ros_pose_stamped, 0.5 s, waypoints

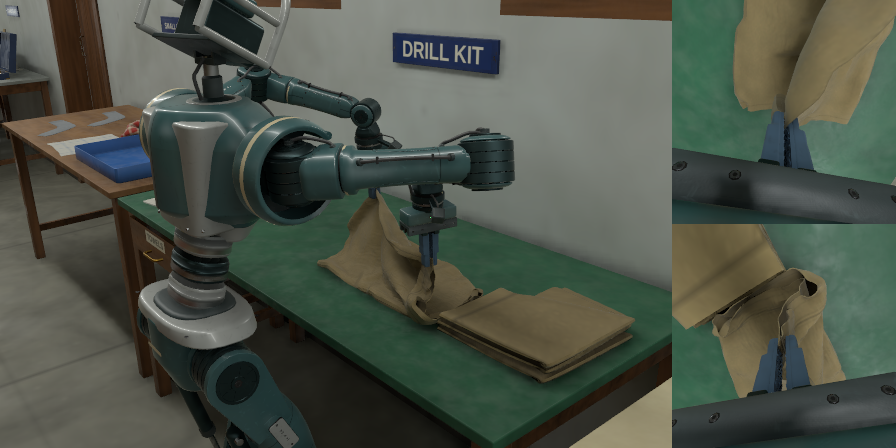R 404 -182 934, 4 0 -100, -96 28 -4, 6. L 510 131 985, 10 0 -99, -99 7 -10, 3. Base. Camera -523 -1151 1519, 54 76 -35, 81 -59 -4
right_pose: {position: {x: 0.4039, y: -0.1819, z: 0.9344}, orientation: {x: -0.600, y: 0.800, z: -0.015, w: 0.016}}
right_gripper: {position: 0.0064}
left_pose: {position: {x: 0.5102, y: 0.1312, z: 0.9853}, orientation: {x: -0.680, y: 0.731, z: -0.035, w: 0.037}}
left_gripper: {position: 0.0033}
base: {forward: 0.0000, left: 0.0000, turn_left: 0.000}

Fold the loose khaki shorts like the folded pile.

right_pose: {position: {x: 0.4231, y: -0.1864, z: 0.9342}, orientation: {x: -0.610, y: 0.792, z: -0.015, w: 0.016}}
right_gripper: {position: 0.0074}
left_pose: {position: {x: 0.5271, y: 0.1271, z: 0.9874}, orientation: {x: -0.670, y: 0.739, z: -0.050, w: 0.051}}
left_gripper: {position: 0.0000}
